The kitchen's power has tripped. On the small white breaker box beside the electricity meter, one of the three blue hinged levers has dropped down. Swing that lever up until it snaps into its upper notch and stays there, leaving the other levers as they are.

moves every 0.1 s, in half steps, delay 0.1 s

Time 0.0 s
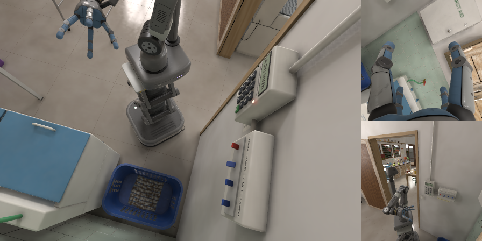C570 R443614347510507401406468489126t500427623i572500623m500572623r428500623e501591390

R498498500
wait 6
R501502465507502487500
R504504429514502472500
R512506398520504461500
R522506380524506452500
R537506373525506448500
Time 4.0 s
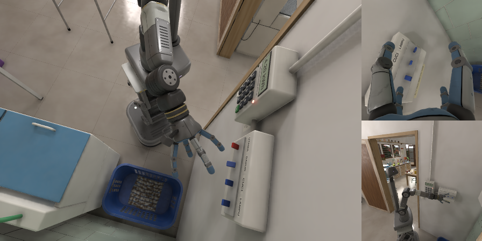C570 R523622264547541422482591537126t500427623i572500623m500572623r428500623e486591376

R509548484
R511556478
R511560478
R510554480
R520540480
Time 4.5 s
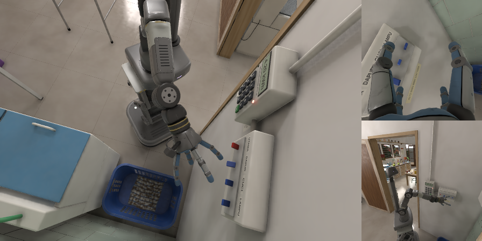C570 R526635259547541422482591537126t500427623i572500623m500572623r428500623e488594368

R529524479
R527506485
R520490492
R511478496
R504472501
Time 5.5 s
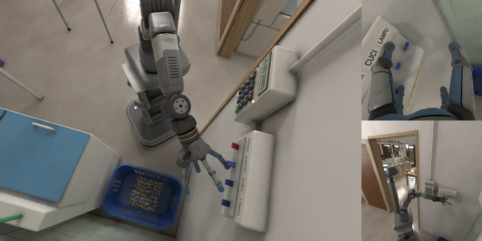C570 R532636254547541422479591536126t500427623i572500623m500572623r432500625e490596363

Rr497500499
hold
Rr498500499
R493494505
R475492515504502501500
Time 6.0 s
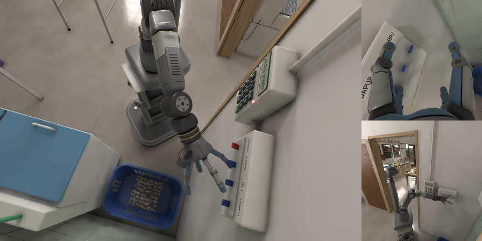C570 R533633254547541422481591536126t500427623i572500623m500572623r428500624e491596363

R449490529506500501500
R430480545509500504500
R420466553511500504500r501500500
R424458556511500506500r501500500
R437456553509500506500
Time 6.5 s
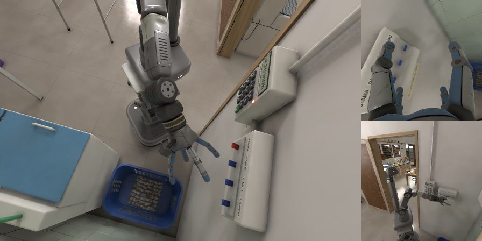C570 R519629262546547424479588542126t500427623i572500623m500572623r427500623e486592372

R453462542509500504500
R468470528507500504500
R483484515
hold
hold
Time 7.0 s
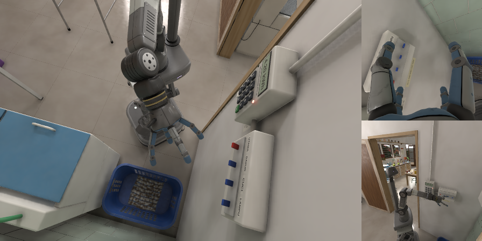C570 R508621272544553427476585547126t500427623i572500623m500572623r428500623e483590381

hold
hold
hold
R500498500
hold
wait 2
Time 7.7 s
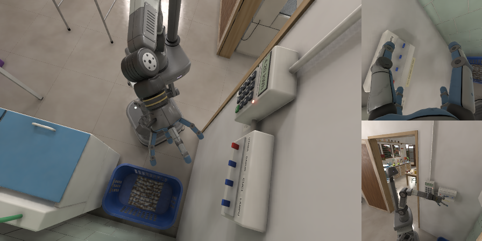C570 R508621272544553427476585547126t500427623i572500623m500572623r428500623e483590381

hold
hold
hold
hold
hold
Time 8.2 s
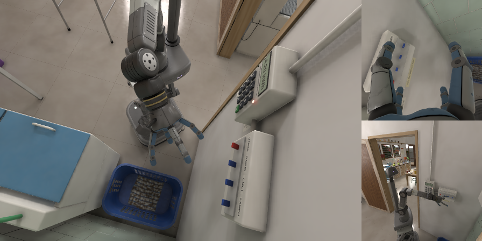C570 R508621272544553427476585547126t500427623i572500623m500572623r428500623e483590381

hold
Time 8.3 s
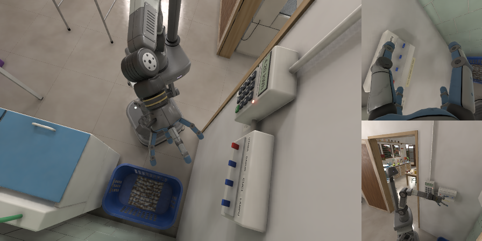C570 R508621272544553427476585547126t500427623i572500623m500572623r428500623e483590381

hold
hold
hold
hold
hold
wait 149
done
